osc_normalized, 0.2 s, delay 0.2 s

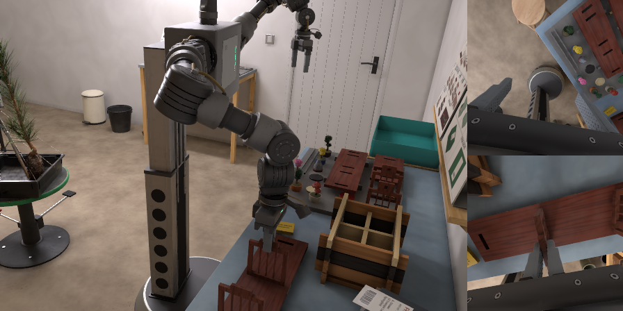R 387 -550 134, 0 -1 -100, -18 -98 1, 9. L 359 361 424, 0 0 -100, 50 -87 0, 110. Base. Camera 466 -1358 732, -20 89 -40, 97 24 4

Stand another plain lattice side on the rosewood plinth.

[0.000, 0.001, -0.002, 0.000, 0.000, 0.000, 0.48, 0.000, 0.000, 0.000, 0.000, 0.000, 0.000, -1.00, 0.000, 0.000, 0.000]
